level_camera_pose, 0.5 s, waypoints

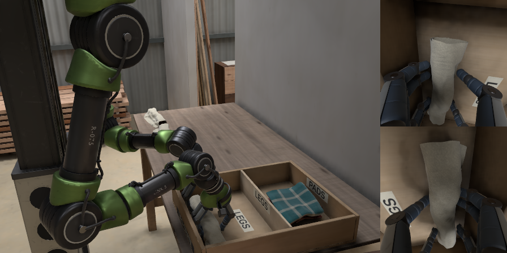R 35 649 872, -13 99 8, -96 -11 -26, 48, tips 0 -34 145, 12 32 146, -12 32 147. L 7 647 979, -8 99 -12, 96 11 25, 51, tips 0 34 145, 12 -35 147, -12 -33 147. Base. Camera 685, -2 35 94, 100 4 0
R509662468487599508404489474048t500500500i500500500m500500500 L502662495492599488596511525051t500500500i500500500m500500500 B500500500

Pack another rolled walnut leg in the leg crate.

R509653468487599508404489474050t500499500i500501500m500501500 L502652495492599488596511526051t500501500i500502500m500501500
